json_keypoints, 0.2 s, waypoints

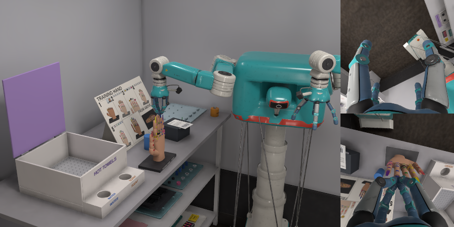R 314 -497 242, 0 1 -100, 73 -68 0, 0, tips 0 -7 122, 5 0 122, 0 7 124, -6 0 122. L 489 147 348, 0 0 -100, 0 -100 0, 126, tips 0 73 123, 73 0 123, 0 -73 123, -73 0 123. Base. Camera 2011 64 921, -89 -27 -36, -29 96 0
{"right": {"points": [313.5, -498.2, 361.9, 306.4, -490.4, 241.9, 321.2, -504.2, 241.8], "thumb": [0.0, -7.0, 122.4], "index": [4.9, 0.0, 122.1], "middle": [0.0, 6.7, 123.5], "ring": [-5.7, 0.0, 122.3]}, "left": {"points": [489.5, 147.2, 467.7, 489.2, 74.2, 347.7, 489.2, 220.3, 347.7], "thumb": [0.0, 72.7, 123.1], "index": [72.8, 0.0, 123.1], "middle": [0.0, -72.8, 123.1], "ring": [-72.8, 0.0, 123.1]}, "base": [0.0, 0.0, 0.000]}

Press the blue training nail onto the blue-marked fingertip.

{"right": {"points": [313.0, -498.1, 365.7, 306.2, -490.6, 245.7, 320.7, -504.3, 245.7], "thumb": [0.0, 13.2, 108.2], "index": [-23.1, 0.0, 98.1], "middle": [0.0, -25.3, 97.4], "ring": [22.5, 0.0, 98.9]}, "left": {"points": [488.7, 147.8, 468.0, 488.5, 74.7, 348.0, 488.5, 220.8, 348.0]}}
